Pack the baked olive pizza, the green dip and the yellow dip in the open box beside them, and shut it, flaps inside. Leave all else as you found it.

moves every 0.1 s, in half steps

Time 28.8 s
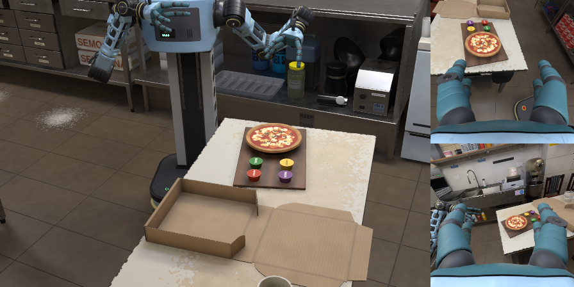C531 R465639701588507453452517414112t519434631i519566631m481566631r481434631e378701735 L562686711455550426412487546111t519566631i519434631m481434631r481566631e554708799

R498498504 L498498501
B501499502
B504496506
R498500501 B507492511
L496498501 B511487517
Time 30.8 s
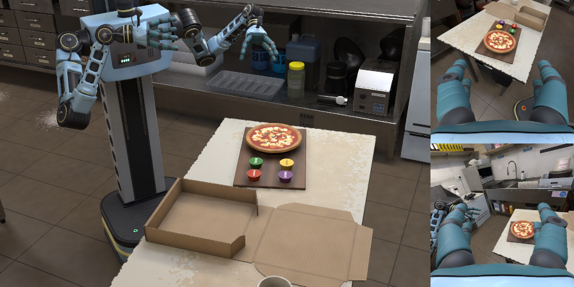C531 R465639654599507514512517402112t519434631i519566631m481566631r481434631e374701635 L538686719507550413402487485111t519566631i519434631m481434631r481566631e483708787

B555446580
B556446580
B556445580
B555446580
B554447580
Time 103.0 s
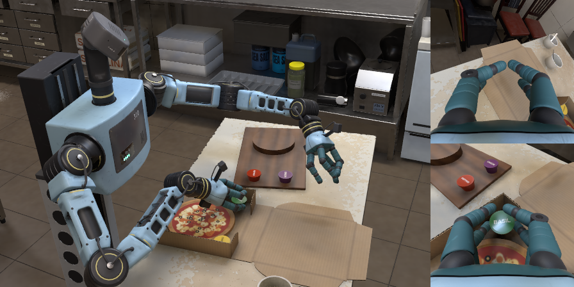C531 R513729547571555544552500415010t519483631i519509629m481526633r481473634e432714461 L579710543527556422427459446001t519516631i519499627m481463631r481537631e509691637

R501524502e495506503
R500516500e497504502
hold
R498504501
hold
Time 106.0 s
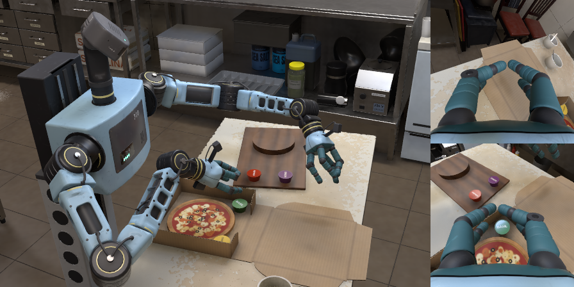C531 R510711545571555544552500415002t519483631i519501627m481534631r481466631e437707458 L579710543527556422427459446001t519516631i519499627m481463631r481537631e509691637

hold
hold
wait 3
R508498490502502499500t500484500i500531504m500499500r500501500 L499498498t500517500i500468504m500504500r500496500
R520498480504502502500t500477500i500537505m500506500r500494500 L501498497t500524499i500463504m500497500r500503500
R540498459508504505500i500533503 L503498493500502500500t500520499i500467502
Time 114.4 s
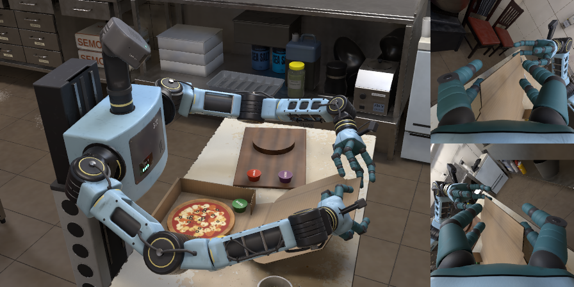C531 R578694484558537572538566435064t519460631i519540631m481540631r481460631e472694453 L589693519502538407430434472064t519540631i519460631m481460631r481540631e526689612

L501502509
L506508517503498501500
L509516535507494500500
L506526553513490501500
L490536569515488505500
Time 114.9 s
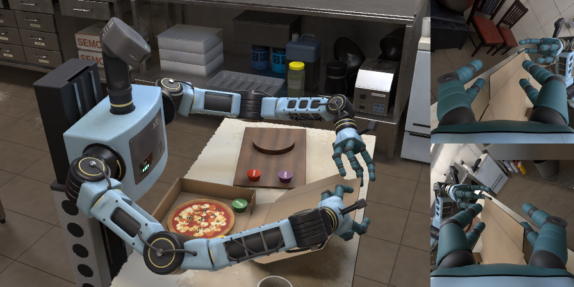C531 R578694484558537572538566435064t519460631i519540631m481540631r481460631e472694453 L591697524505542409431435467064t519540631i519460631m481460631r481540631e526690615

L469546577517490508500
L444552572515492512500
L426554563514494515500
L424546548513496516500
L429532534509498513500
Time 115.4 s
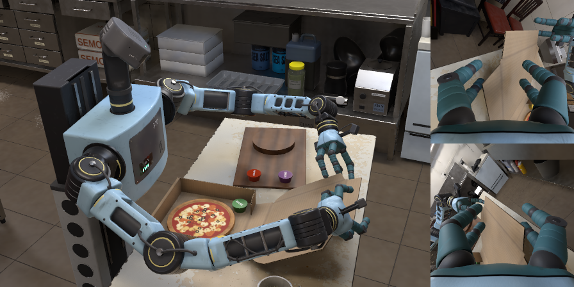C531 R578694484558537572538566435064t519460631i519540631m481541631r481460631e472694453 L582706536507550414438434457064t519540631i519460631m481460631r481540631e520693632

L447516521507500510500
Rm500499499 L466504510
R497502492498502501500 L482498505
R494508483497504502500
R484516465493506504500m500498500
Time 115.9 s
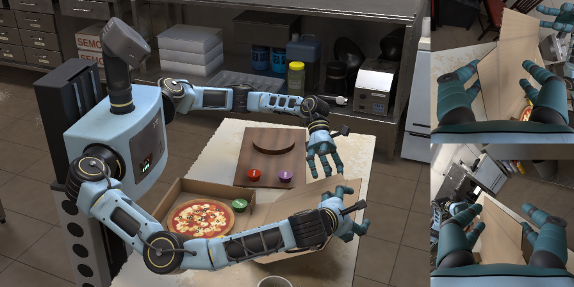C531 R578694483559538571537565434064t519460631i519540631m481540630r481460631e472694452 L575708539505553415441433455064t519540631i519459631m481460631r481540631e517694637

R471526452491508508500m500500501
R450536449492510513500 Li500501500
R431546457492510517500
R413552476496508519500e422528446
R403554494497506521500
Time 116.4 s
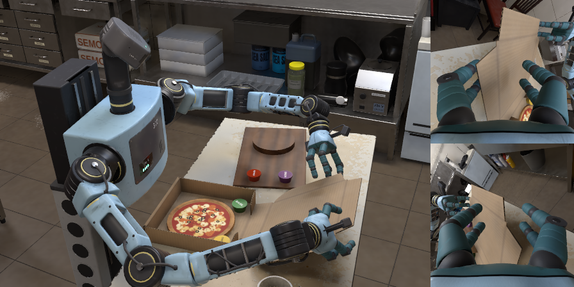C531 R567702475559547565526565429064t519460631i519540631m481540631r481460631e462698445 L575708539505553415441433455064t519540631i519459631m481460631r481540631e517694637

R408546510500504519500
R422532515501502516500
R445516514 L497498499i500502500
R465504513500500507500
R480496510497502502500 L494496499502496496500
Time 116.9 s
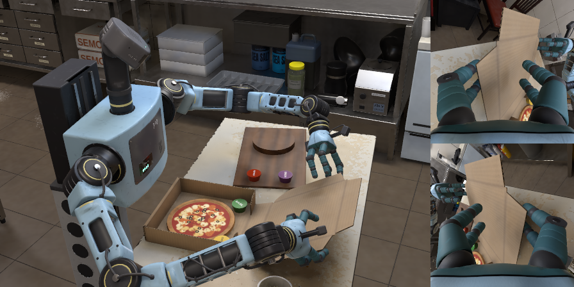C531 R554708477557552564519567428064t519460631i519540631m481540631r481460631e450701438 L575708539505553415441433455064t519540631i519460631m481460631r481540631e517694637

R488492508493504500500 L493492500505494492500
R488486510483508497500 L487486499510490486500
R486480512477514494500 L483480499516486480500
R484476515468520492500 L477476498521480474500
R482474516463524491500 L475474498524476470500
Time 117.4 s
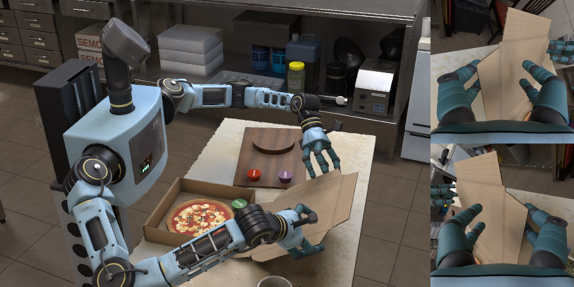C531 R552705478563559551514556418064t519460631i519541631m481540631r481460631e447698436 L573705539519559421438445444064t519540631i519460631m481460631r481540631e516691640

R479470519461526487500 L472472497524474467500
R477470520461526487500i500499500 L470470498523472466500
R473466520462528486500m500499499 L467468500522472464500
R471466521462530486500 L462466501521470467500
R468462524464532488500i500498500 L460462500521470467500
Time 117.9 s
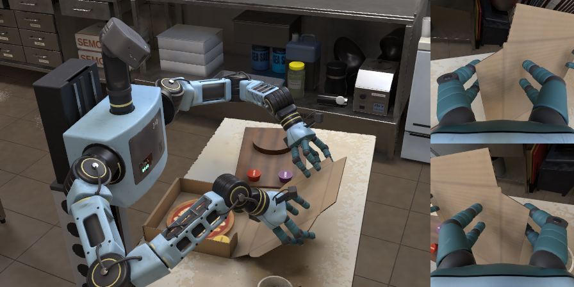C531 R548699481575563521501531405065t519460631i519541631m481541631r481460631e445694433 L568700539546563437441469425064t519540631i519459631m481459631r481540631e516685643

R464462526465532490500 L455462501522468471500
R464462529466534491500i500497500 L454462499522466471500
R464464533467534493500m500497500 L452464496521464474500i500504500
R466466536470532494500i500495501 L451464491520466475500m500504500
R468466542474528493500m500494501 L448466486517472479500t500499500i500504500m500504500r500498500
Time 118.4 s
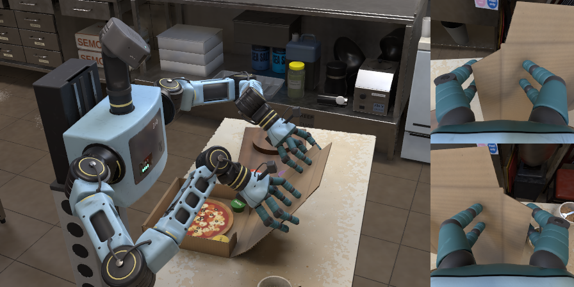C531 R541693485580559490480510402070t519461631i519546631m481546630r481460631e453691436 L560693540570559459456490411071t519540631i519453631m481453630r481540631e520682637

R470470549480522491500t500501500i500495501m500495501r500501500 L445468481512480482500t500495500i500511500m500511500r500493500
R471472555486514493500t500504500i500489500m500488501r500507500 L443472475506486484500t500490499i500519500m500519500r500486499
R475476557492508491500t500510499i500478500m500477500r500515499e549488530 L447476470501492487500t500487499i500528499m500528499r500481497
R479480552495504492500t500516497i500467497m500467497r500524495 L451480470500496488500t500505500i500509501m500509501r500507500
R484486541495502492500t500495500i500495500m500495500r500494500 L462486475499498491500t500509501i500502500m500502501
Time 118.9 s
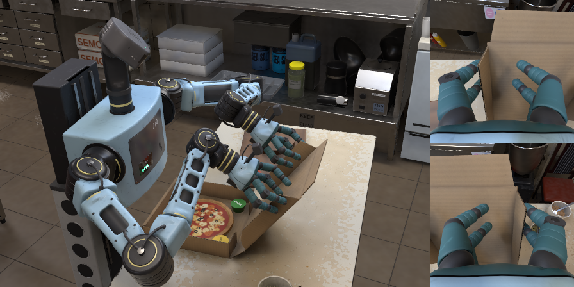C531 R537687494582553478472504404047t519473630i519536631m481536631r481477629e462689441 L551687536578553467463496407058t519534631i519459631m481459631r481530630e525680626

R489492534i500501500 L471490481500500493500r500514501
R493494522498498497500i500504500 L482494488
Rm500499500 Li500507500m500507500
Rm500495501 L491498494500502500500i500508500m500508500
Ri500493500m500493501 L494500494i500509500m500509500
